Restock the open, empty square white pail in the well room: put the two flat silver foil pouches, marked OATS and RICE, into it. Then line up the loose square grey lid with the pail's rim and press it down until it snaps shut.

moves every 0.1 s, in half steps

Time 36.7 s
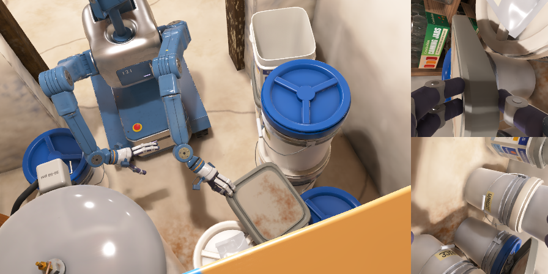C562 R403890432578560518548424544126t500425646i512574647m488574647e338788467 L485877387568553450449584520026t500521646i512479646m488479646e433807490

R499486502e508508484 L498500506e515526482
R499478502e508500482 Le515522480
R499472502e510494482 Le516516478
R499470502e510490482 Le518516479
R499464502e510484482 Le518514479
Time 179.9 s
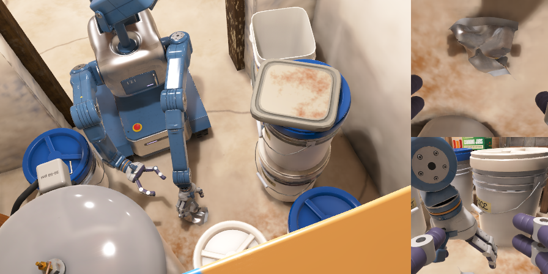C562 R407920415585519451450500414066t500458646i512540646m488540646e353827456 L439962407505598480571510570112t500565646i512436647m488436647e432852482

hold
hold
hold
R500504500 L499502504
R500516500e504532495 L499514504e508546496
R499532502e504550495 L499532504e508562496
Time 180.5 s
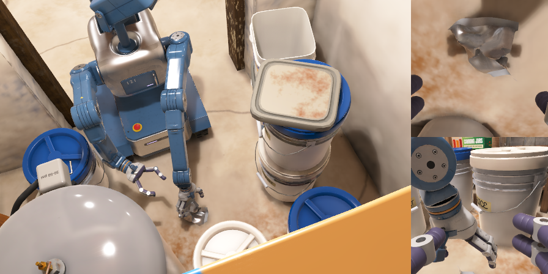C562 R407921415585520451450500414066t500458646i512540646m488540646e353829455 L439964407505598480571510570112t500565646i512436647m488436647e432853482

R499546502e504562493 L499546504e510576497
R499550502e506568489 L499550502e510580495
R499548502e505564491 L499548502e510578497
R500542500e504560493 L499542504e508572496
R499538502e504556495 L501536504e507568498
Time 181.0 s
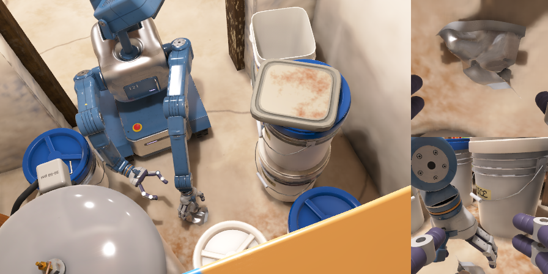C562 R407934415585519451450500414066t500458646i512540646m488540646e353841455 L439976407505598480571510570112t500565646i512436647m488436647e432866482

R499534502e503552497 L499532502e507564498
R499522502e500540500 L499522502e505554498
hold
hold
hold
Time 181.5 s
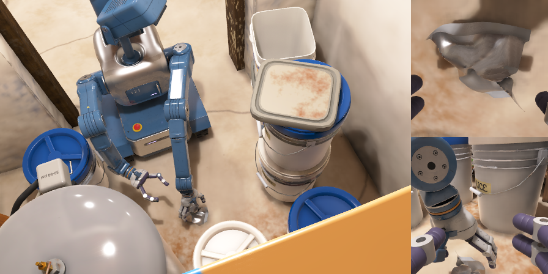C562 R407939415585519451450500414066t500458646i512540646m488540646e353847456 L439981407505598480571510570112t500565646i512436647m488436647e432871482

hold
hold
hold
L499512504
L499528504
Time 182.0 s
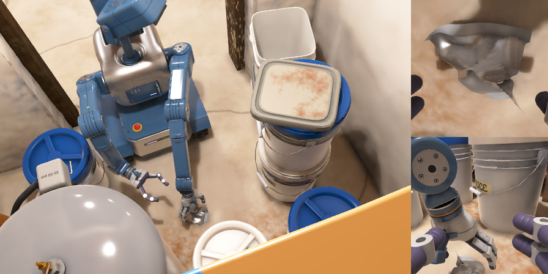C562 R407939415585520451450500414066t500458646i512540646m488540646e353847456 L439983407505598480571510570112t500565646i512436647m488436647e432872482

L501536504
L501534504
L499534504
L499534504
L501534504
